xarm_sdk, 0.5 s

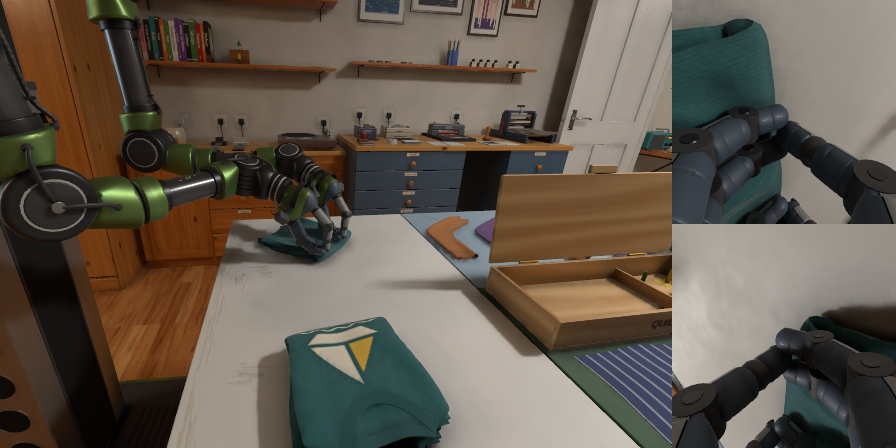R 511 2 36, 51 -16 -85, -78 33 -53, 0, tips 0 -4 144, 12 4 146, -12 6 146. L 561 76 35, 34 -40 -85, 62 -58 52, 0, tips 0 4 144, 12 -6 146, -12 -3 146. Base. Camera 445 -666 362, 13 92 -37, 99 -13 3
right.set_servo_cartesian([511.0, 2.3, 36.3, -148.0, 2.5, -111.4])
right.set_gripper_position(0)
right.move_thumb(0.0, -3.6, 144.3)
right.move_index(11.5, 3.6, 146.4)
right.move_middle(-11.5, 5.7, 146.0)
left.set_servo_cartesian([560.9, 75.5, 35.5, 148.3, 2.9, 45.3])
left.set_gripper_position(0)
left.move_thumb(0.0, 3.9, 143.9)
left.move_index(11.5, -6.1, 145.7)
left.move_middle(-11.5, -3.4, 145.9)
base.move(0.0, 0.0, 0.0)

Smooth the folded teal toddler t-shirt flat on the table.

right.set_servo_cartesian([511.0, 2.1, 16.4, -148.0, 2.5, -111.4])
right.set_gripper_position(2)
right.move_thumb(0.0, 10.5, 137.0)
right.move_index(11.5, -7.8, 141.0)
right.move_middle(-11.5, -3.8, 140.9)
left.set_servo_cartesian([560.1, 75.4, 15.7, 148.3, 2.8, 45.3])
left.set_gripper_position(3)
left.move_thumb(0.0, -11.6, 137.0)
left.move_index(11.5, 4.0, 141.6)
left.move_middle(-11.5, 7.6, 140.9)
base.move(0.1, 0.1, 0.0)
